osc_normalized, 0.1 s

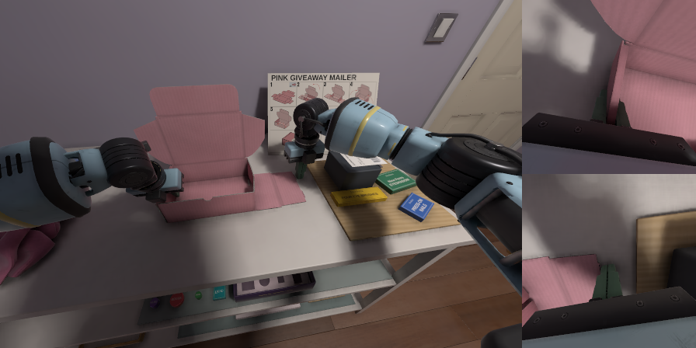R 657 -216 13, 1 0 -100, 9 -100 0, 0. L 625 185 22, 48 0 -88, 1 -100 1, 9. Base. Head -9 40. Camera 232 -14 394, 76 -12 -64, -16 -99 0

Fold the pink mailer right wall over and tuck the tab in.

[0.003, 0.023, 0.003, -0.002, -0.015, -0.003, 0.91, 0.000, 0.000, 0.000, 0.000, 0.000, 0.000, 0.86, 0.000, -0.001, -0.001, 0.000, 0.000]
